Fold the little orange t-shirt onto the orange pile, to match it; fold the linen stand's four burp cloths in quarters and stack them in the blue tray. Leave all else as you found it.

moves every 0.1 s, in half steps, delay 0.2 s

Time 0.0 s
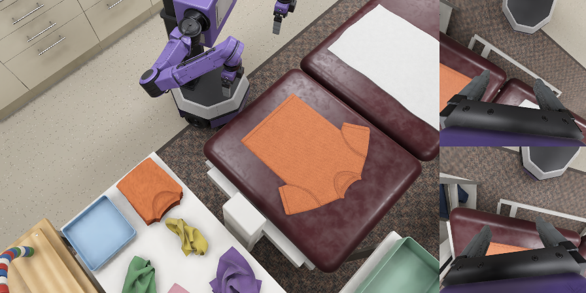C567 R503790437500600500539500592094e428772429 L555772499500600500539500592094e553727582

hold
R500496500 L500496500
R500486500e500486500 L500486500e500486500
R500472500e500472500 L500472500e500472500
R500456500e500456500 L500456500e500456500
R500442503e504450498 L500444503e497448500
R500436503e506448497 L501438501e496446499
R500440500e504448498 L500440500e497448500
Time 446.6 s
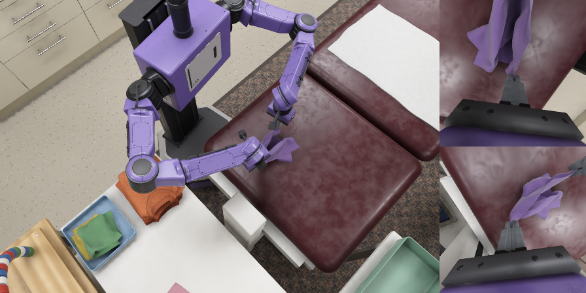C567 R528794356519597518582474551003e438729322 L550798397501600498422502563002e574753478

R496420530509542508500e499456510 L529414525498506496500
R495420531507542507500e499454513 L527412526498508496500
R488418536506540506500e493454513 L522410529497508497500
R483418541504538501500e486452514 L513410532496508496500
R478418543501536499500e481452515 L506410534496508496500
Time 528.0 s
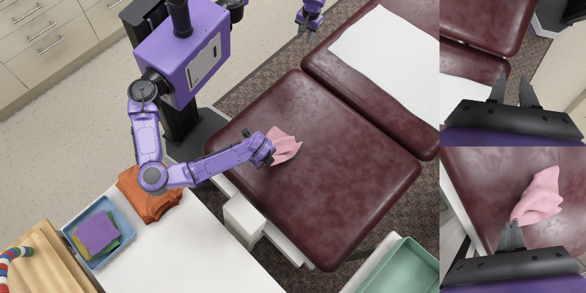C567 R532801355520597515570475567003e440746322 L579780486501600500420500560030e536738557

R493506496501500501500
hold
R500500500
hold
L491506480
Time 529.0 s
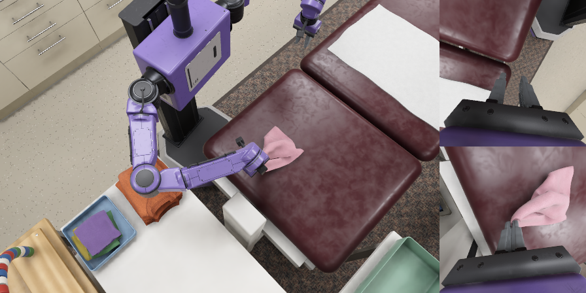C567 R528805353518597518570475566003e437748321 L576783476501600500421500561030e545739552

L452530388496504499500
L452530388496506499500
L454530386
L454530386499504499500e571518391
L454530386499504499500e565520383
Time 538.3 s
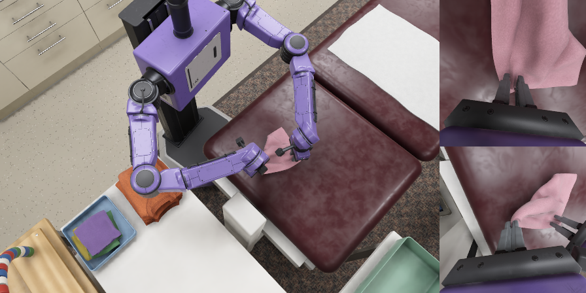C567 R528805352518597518570475566003e437748321 L566819368499600503480496598016e561751449

L501500496499500499494
L501500496499500499494
L501500496
hold
hold
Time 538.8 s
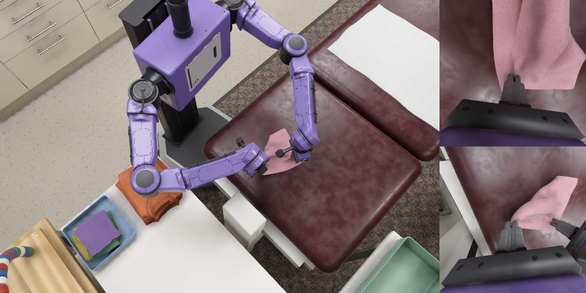C567 R528805352518597518570474566003e437748321 L566819367499600503480497598003e561751448

hold
L499478507500490500500
L497456514497482500500
L498438520496474499500
L496436521494472497500
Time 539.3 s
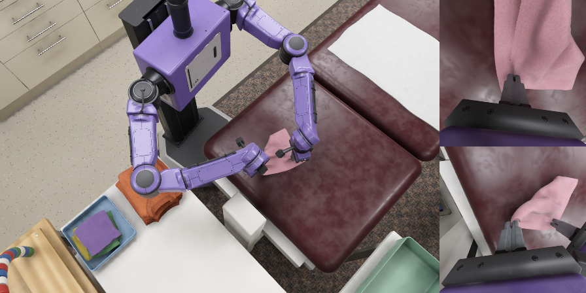C567 R528805352518597518570474566003e437748321 L566816368499600503476497597003e562750450

L497454514496480499500
L499476507
hold
hold
hold
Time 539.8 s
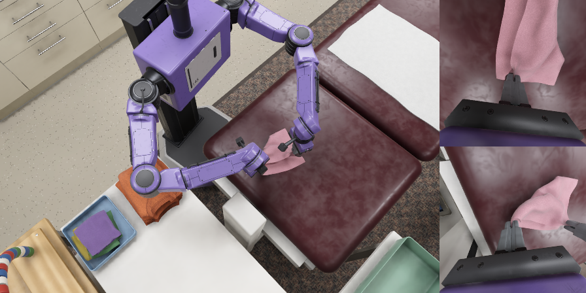C567 R528805352518597518570474566003e437748321 L566807370500600500464501593003e565746455

hold
R502472507503514503500 L502474516500492500500
R500446514504528504500 L502448532499486499500
R500424520507538507500 L505424547497480497500
R501420523507542507500 L505420552497480497500
R501420523509542508500e510462501 L507418551497480497500
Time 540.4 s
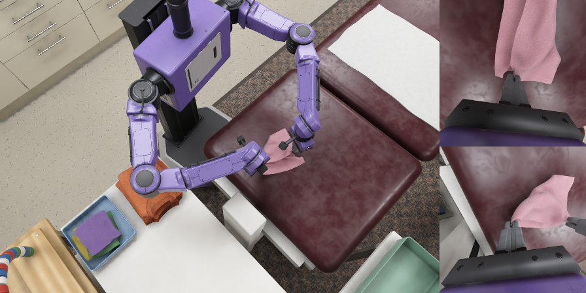C567 R529800353519597518577475559003e438744321 L566802373501600499459501591003e568743459

R500422520509542508500e507462501 L505420549497480497500
R500420520509542508500e509460503 L505420549497480497500
R500418520507542507500e506458503 L503420549497480497500
R496420521507540504500e500462503 L498418548496482499500
R491422519504538501500 L491416544496484499500
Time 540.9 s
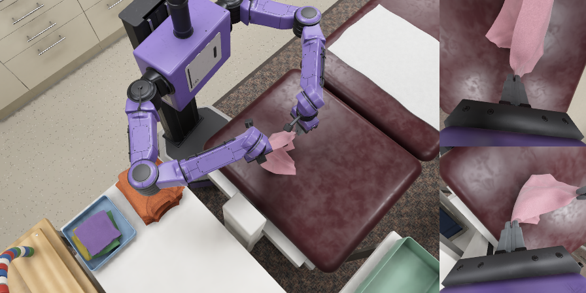C567 R529782358519597518592477530003e439735322 L567785384504600496446505584003e573735471

R485424516501536499500 L485416541496486499500e505468538
R483424515500534497500 L482416539496488496500e502468535
R483424517500534497500 L482416539496488496500
R485424516500534497500 L484416540496488496500
R485424516500534497500 L484416540496488496500
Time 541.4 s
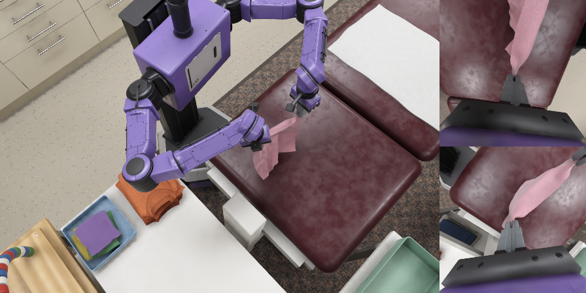C567 R526766362523596514597476503003e437726322 L565767393506600493438510578003e574728479

R486428514500532497500e492462509 L485422539496490496500
R489450512501524499500 L488444527497492497500
R494474506
hold
R501498499500500500500
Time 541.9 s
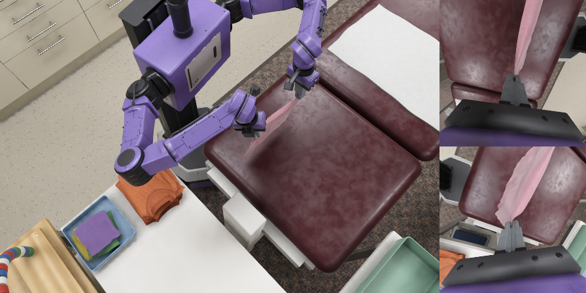C567 R523751365528596508595474481003e435719324 L562751401510599490432514572003e573721485

hold
hold
R499500501
hold
L500500500
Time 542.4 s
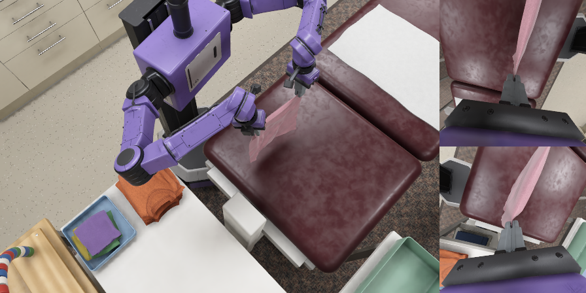C567 R523751365528596508595474480003e435719324 L562751401510599490432514572003e573721485

hold
hold
hold
hold
hold
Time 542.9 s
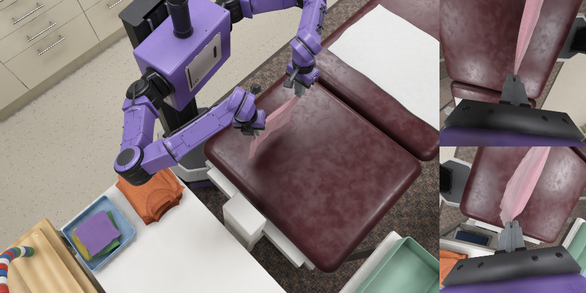C567 R523751365528596508595474481003e435719324 L562751401510599490432514572003e573721485

hold
hold
hold
hold
hold
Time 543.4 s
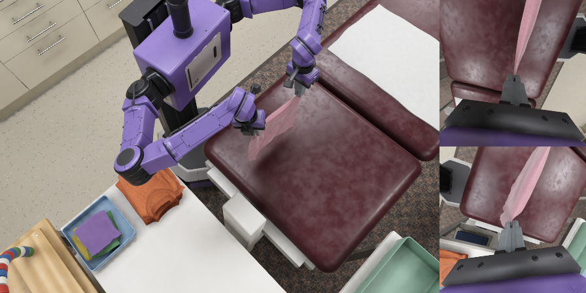C567 R523751365528596508595474481003e435719324 L562751401510599490432514572003e573721485

hold
hold
hold
hold
hold
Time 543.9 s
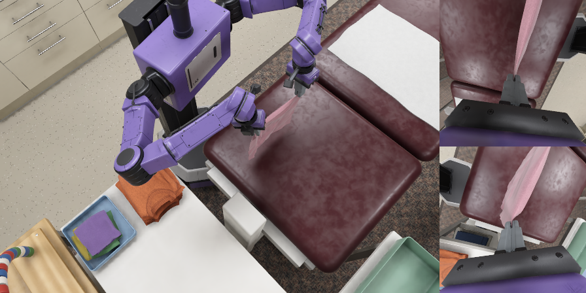C567 R523751365528596508595474481003e435719324 L562751401510599490432514572003e573721485

hold
hold
hold
hold
hold
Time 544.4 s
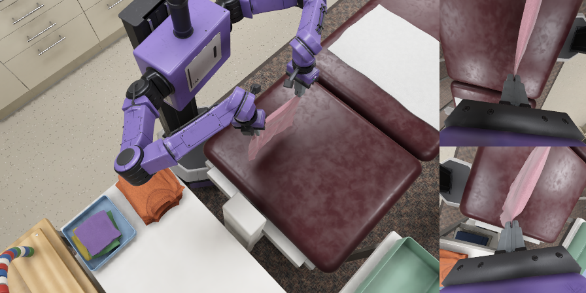C567 R523751365528596508595474481003e435719324 L562751401510599490432514572003e573721485

hold
hold
hold
hold
hold
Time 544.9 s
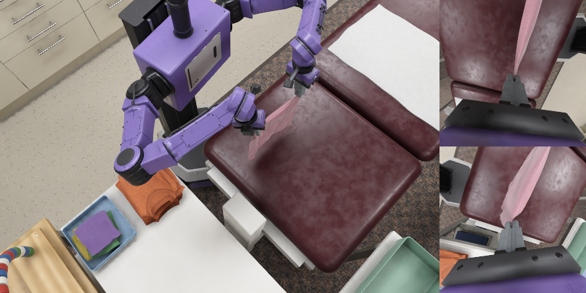C567 R523751365528596508595474481003e435719324 L562751401510599490432514572003e573721485

hold
hold
hold
hold
hold
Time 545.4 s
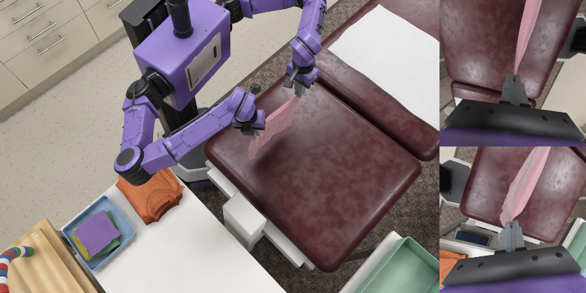C567 R523751365528596508595474481003e435719324 L562751401510599490432514572003e573721485

R478502520503500503500e485484505 L479502522503500503500
R456504543507500507500e472470509 L459504546507500507500
R439506561510500510500e463460512 L442504564510500510500
R435504568512500511500e464458515 L436504569512500511500
R435506568512500511500e464458518 L435506568512500511500
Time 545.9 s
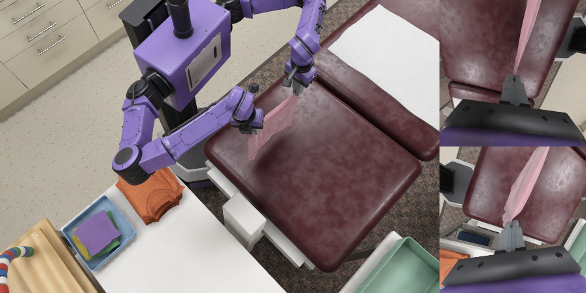C567 R519752369526596510595477480003e432715325 L558752405507599492432511572003e574721488

R440510559512500511500e465462519 L441510562512500511500
R468522530506500506500e476474513 L470524532506500506500
R499536499500500500500 L501538501500500500500
R525550474494500494500 L525552474494500494500
R536554462493500493500 L535554464493500493500
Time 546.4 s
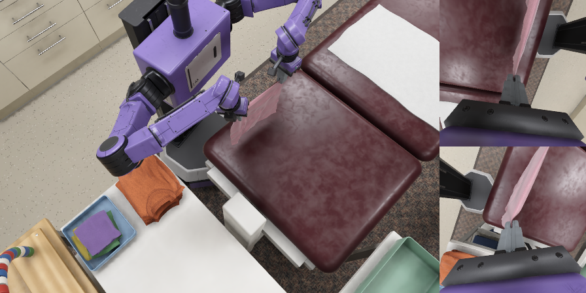C567 R508754381520597516596484479003e426708328 L547754417502600498431502573003e574724493

R540548458493500493500 L540548458493500493500
R541540454493500493500 L541538457493500493500
R544534451491500492500 L544532454493500493500e504522479
R546532449491500492500 L547530451491500492500
R548530449493500493500e521520492 L548532449491500492500
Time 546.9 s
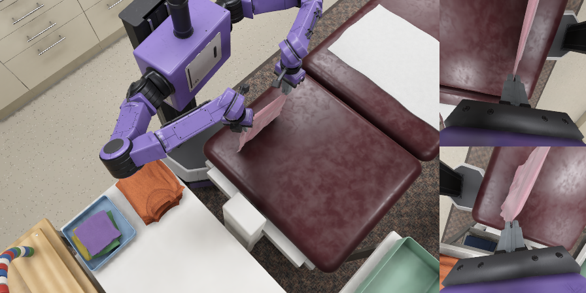C567 R516764372524596512595478480003e429712327 L555764409506600494432509572003e575728490

R548532449493500493500e521522492 L548534449491500492500
R550540448491500492500e522526491 L550540451491500492500
R550550448490500490500 L550550448491500492500
R551558447490500490500 L550556448491500492500
R551560447491500492500 L551560447491500492500
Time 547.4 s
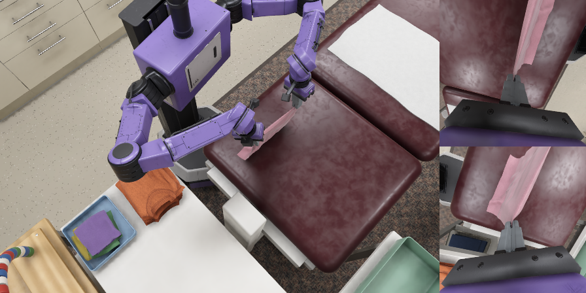C567 R526772362529595507594472481003e433716325 L565772398511599488432516572003e576733485

R551560447491500492500 L553560448490500490500
R550560445491500492500e525530494 L551560449491500492500
R548554449493500493500e530532495 L548554449493500493500
R547550451 L547548451
R546546452 L546546452
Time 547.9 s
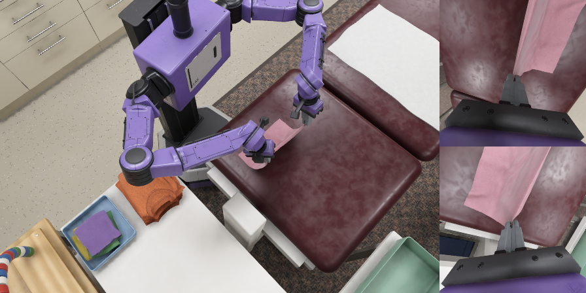C567 R537785350534594501593466483003e439722324 L576785387517597483433524570003e575740479

R544544451 L544544454
R543544452 L543544455
R541540457 L541540457
R530528468 L529528470
hold
